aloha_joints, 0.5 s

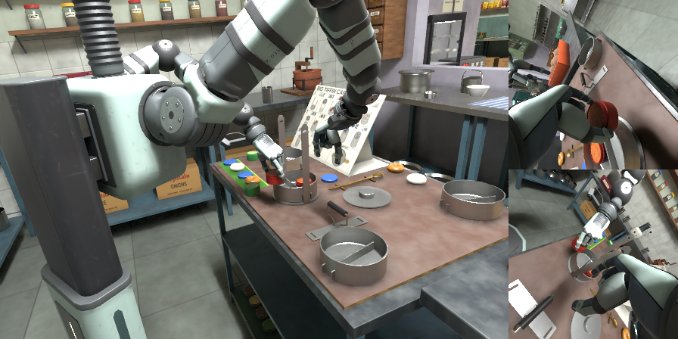R joints 164 43 -16 116 -5 -37 -96, 407 -307 977, 1 1 -100, 37 93 1, 38, tips 12 4 104, 13 73 105, 6 36 62, -8 34 55. L joints 112 1 55 100 14 -6 -94, 409 -137 896, 22 -6 -97, 24 97 0, 32, tips 13 -8 105, 13 -68 105, 5 -38 53, -8 -36 47. Torso joints 720. Base. Camera -303 -647 1268, 72 59 -37, 60 -79 -9
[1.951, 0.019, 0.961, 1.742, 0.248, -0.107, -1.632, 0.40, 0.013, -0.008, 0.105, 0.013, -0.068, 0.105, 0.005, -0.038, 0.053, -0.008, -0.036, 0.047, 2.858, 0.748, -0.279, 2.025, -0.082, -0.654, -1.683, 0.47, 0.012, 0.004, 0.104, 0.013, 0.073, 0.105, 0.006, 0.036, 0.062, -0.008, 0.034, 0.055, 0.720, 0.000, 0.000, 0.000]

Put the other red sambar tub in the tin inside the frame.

[1.856, -0.037, 0.860, 1.387, 0.150, -0.467, -1.868, 0.21, 0.014, -0.026, 0.103, 0.015, -0.050, 0.102, 0.005, -0.038, 0.053, -0.008, -0.036, 0.047, 2.861, 0.748, -0.282, 2.027, -0.082, -0.654, -1.684, 0.47, 0.012, 0.005, 0.104, 0.013, 0.073, 0.105, 0.006, 0.036, 0.062, -0.008, 0.034, 0.055, 0.720, 0.000, 0.000, 0.000]
